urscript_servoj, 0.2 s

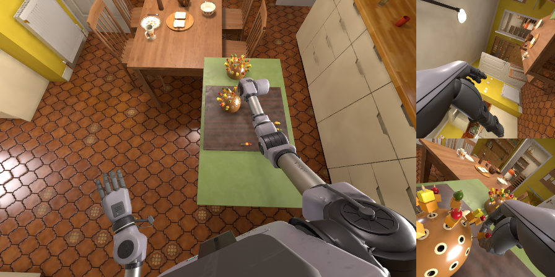R joints 35 14 51 14 -44 -3, 669 -420 83, 9 -1 -100, 99 -12 9, 1, tips 13 34 123, 21 56 125, 5 45 63, -12 43 55, -28 40 51. L joints -49 23 130 -83 -24 71, 332 313 260, 68 42 -61, -73 29 -62, 96, tips 15 12 123, 26 -105 124, 5 -106 125, -16 -106 122, -40 -102 103. Torso joints 636. Base. Camera 209 -19 841, 29 -11 -95, -35 -94 0
servoj([0.6026, 0.2436, 0.8844, 0.2414, -0.7717, -0.0524]) # right
rq_move(252) # right
set_thumb([0.013, 0.034, 0.123]) # right
set_index([0.021, 0.056, 0.125]) # right
set_middle([0.005, 0.045, 0.063]) # right
set_ring([-0.012, 0.043, 0.055]) # right
set_little([-0.028, 0.040, 0.051]) # right
servoj([-0.8474, 0.3934, 2.2689, -1.4494, -0.4172, 1.2462]) # left
rq_move(0) # left
set_thumb([0.015, 0.012, 0.123]) # left
set_index([0.026, -0.105, 0.124]) # left
set_middle([0.005, -0.106, 0.125]) # left
set_ring([-0.016, -0.106, 0.122]) # left
set_little([-0.040, -0.102, 0.103]) # left
set_torso([0.636])
set_base([0.000, 0.000, 0.0000])

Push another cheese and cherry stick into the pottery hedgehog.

servoj([0.5862, 0.2333, 0.8949, 0.2348, -0.7732, -0.0431]) # right
rq_move(255) # right
set_thumb([0.022, 0.057, 0.114]) # right
set_index([0.019, 0.032, 0.112]) # right
set_little([-0.028, 0.041, 0.050]) # right
servoj([-0.8547, 0.4118, 2.2709, -1.4496, -0.4305, 1.2584]) # left
set_base([0.000, 0.000, 0.0004])
